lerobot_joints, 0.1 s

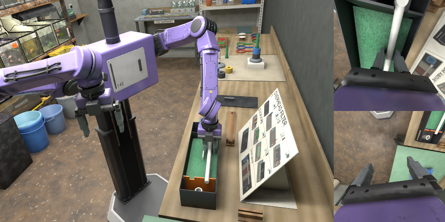R joints 155 71 46 119 74 121 -139, 400 -311 379, 0 0 -100, 64 76 0, 94. L joints 115 5 31 91 -39 -46 8, 499 83 77, 0 0 -100, 84 54 0, 28. Torso joints 835. Base. Camera 975 -567 791, -63 57 -53, 71 70 -10
{"right_j1.pos": 155.3, "right_j2.pos": 70.6, "right_j3.pos": 46.1, "right_j4.pos": 118.8, "right_j5.pos": 73.6, "right_j6.pos": 121.3, "right_j7.pos": -139.4, "right_grip.pos": 100, "left_j1.pos": 115.1, "left_j2.pos": 4.6, "left_j3.pos": 30.9, "left_j4.pos": 91.3, "left_j5.pos": -38.8, "left_j6.pos": -45.9, "left_j7.pos": 8.0, "left_grip.pos": 30, "t1.pos": 835.3, "forward.pos": 0.0, "left.pos": 0.0, "turn_left.pos": 0.0}

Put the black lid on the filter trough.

{"right_j1.pos": 155.3, "right_j2.pos": 70.6, "right_j3.pos": 46.1, "right_j4.pos": 118.8, "right_j5.pos": 73.6, "right_j6.pos": 121.3, "right_j7.pos": -139.4, "right_grip.pos": 100, "left_j1.pos": 117.3, "left_j2.pos": 5.4, "left_j3.pos": 31.5, "left_j4.pos": 92.7, "left_j5.pos": -37.8, "left_j6.pos": -47.2, "left_j7.pos": 8.0, "left_grip.pos": 30, "t1.pos": 835.3, "forward.pos": -0.1, "left.pos": 0.0, "turn_left.pos": 0.0}
